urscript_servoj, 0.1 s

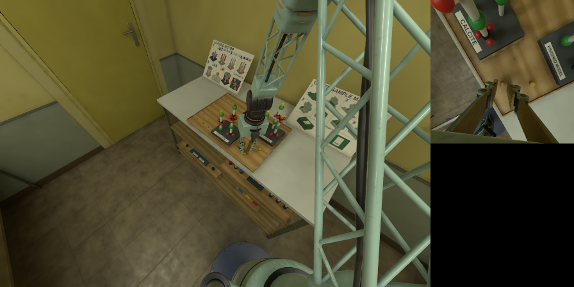R joints -28 42 124 0 14 -6, 575 295 58, 0 0 -100, 56 -83 0, 29. Torso joints 163. Base. Camera 48 241 784, 54 25 -80, 42 -91 0
servoj([-0.4961, 0.7346, 2.1727, -0.0072, 0.2406, -0.0968])
rq_move(213)
set_torso([0.163])
set_base([0.000, 0.000, 0.0000])

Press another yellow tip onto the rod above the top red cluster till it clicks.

servoj([-0.4961, 0.7626, 2.1761, -0.0088, 0.2049, -0.0952])
set_base([0.000, 0.000, 0.0003])
